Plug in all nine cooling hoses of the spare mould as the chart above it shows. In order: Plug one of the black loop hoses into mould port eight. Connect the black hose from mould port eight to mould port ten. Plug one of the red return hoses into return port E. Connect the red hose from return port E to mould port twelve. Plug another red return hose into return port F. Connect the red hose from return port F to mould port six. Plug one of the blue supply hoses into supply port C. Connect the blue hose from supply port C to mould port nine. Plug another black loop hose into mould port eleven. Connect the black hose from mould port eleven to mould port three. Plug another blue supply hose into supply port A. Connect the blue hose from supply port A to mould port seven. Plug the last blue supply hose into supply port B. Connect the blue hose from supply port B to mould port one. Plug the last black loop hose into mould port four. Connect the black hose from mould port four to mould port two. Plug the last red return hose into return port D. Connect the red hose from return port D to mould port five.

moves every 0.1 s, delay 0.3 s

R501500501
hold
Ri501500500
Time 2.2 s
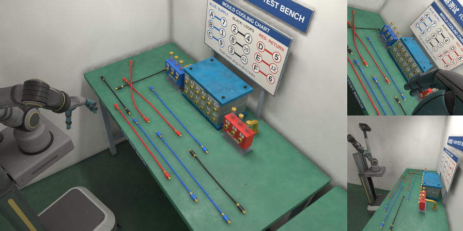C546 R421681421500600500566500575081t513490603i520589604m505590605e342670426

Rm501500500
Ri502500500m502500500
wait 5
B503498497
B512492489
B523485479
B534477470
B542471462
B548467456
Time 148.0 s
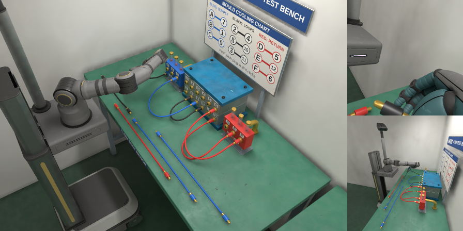C546 R443764565468587462411487544011t513528604i520553605m505551605e447715505

R509499485 B500514499
R508500487t502512496 B500513500
R507500489 B500511500
R507499489 B500509500
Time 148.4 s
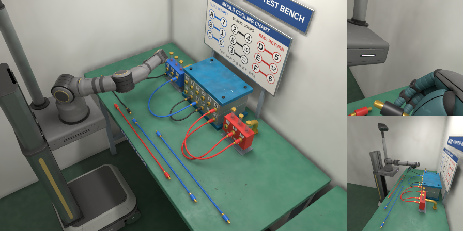C546 R443764565468587462411487545011t513528604i520553605m505551605e443714507

R506499491 B500508500
R505499493 B501507500
R503500495 B501505500
R503500496 B500503500
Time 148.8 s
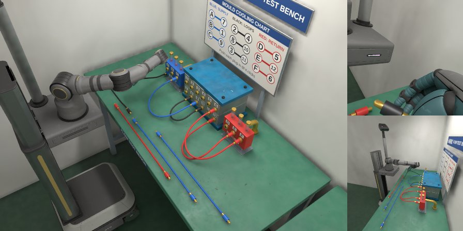C546 R443764564468587462411487545011t514528604i520553605m505551605e440714509

hold
hold
hold
hold
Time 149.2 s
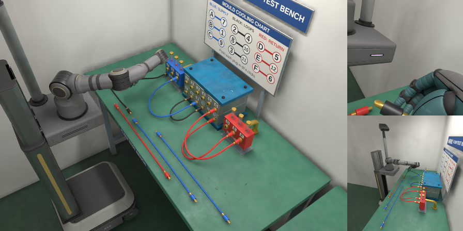C546 R443765565468587462411487545011t514528604i520553605m505551605e439714510

hold
R502497492498496497500
R503495484497492493500
R505493475496488489500
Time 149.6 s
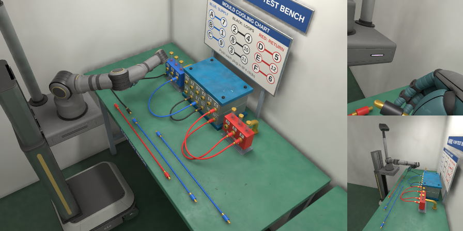C546 R443764564468587462411487545011t514528604i520553605m505551605e439714510

R505493471495486487500
R506492469495484486500t502514495i498492498m500494498
R506492468496484485500t502516494i498491497m500493497
R506492468497484485500t502517494
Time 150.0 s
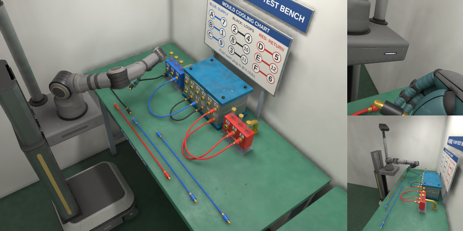C546 R445763558480588456407497535011t514528604i520553605m505551605e438710508

R506492468497484485500i499490497m500492497
R506492468498484485500e482470481
R506492467499484485500e478468480
R505492467500484485500e476470477
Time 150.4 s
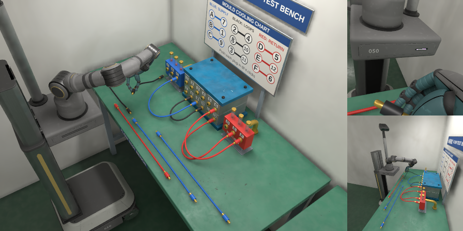C546 R448760546506587450403516516011t514529604i519553605m505551605e435701502

R505492466500484485500e474474474
R506492466501484485500e472478472
R506492466502484485500t501515495i498491497m500493497e468480470
R506492466502484485500t501513495i498492497m500494497e465483468
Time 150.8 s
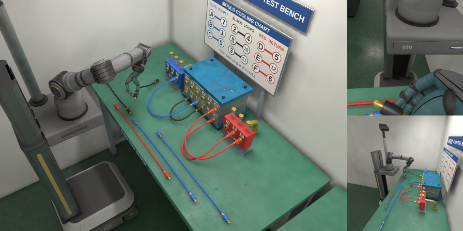C546 R451758534533582453406535496011t514529604i520553605m505551605e428690494

R506493466503484485500t501512496
R507493466504484486500t501514495
R507493466505484486500t501513496i499493498m500495498
R508494466506484487500t501512496
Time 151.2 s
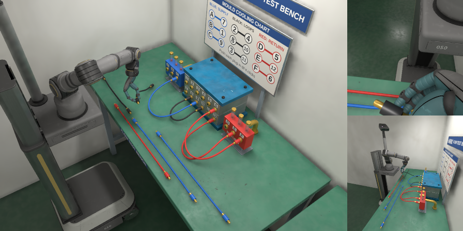C546 R453755522556575464417552479011t514528604i520553605m505551605e416683483

R509494466506484487500t501514496i499492498m500494498
R510494466507483487500t501512496i499493498m500495498
R510494467507483488500
R512495468507483489500i499492497m499494497
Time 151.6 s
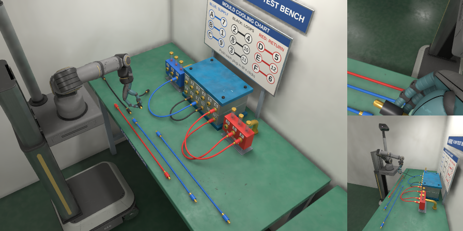C546 R457752510574565483433567468011t514528604i520553605m506551605e400681470

R514496470507482490500e452536476
R520498476505481494500e469533482
R525501483502479497500t501514495
R531505493498479501500t501512496i499494498m500495498
